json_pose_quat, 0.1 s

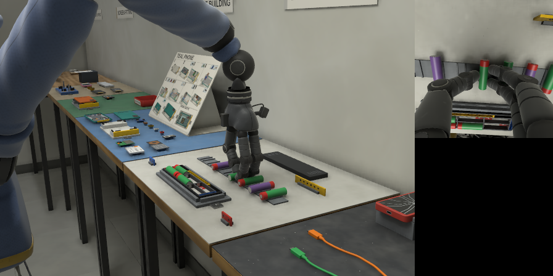R 628 -458 26, 1 0 -100, -10 -100 0, 15, tips 0 -20 177, 15 18 178, -15 17 178. Base. Camera -19 -1338 402, 51 82 -25, 84 -54 -3
{"arm": {"position": [0.628, -0.458, 0.026], "rotation": [0.001, -0.999, 0.049, -0.003], "gripper": 0.015, "thumb": [0.000, -0.020, 0.177], "index": [0.015, 0.018, 0.178], "middle": [-0.015, 0.017, 0.178]}, "base": [0.000, 0.000, 0.000]}

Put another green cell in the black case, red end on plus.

{"arm": {"gripper": 0.012, "thumb": [0.000, -0.017, 0.175], "index": [0.015, 0.016, 0.177], "middle": [-0.015, 0.015, 0.177]}}
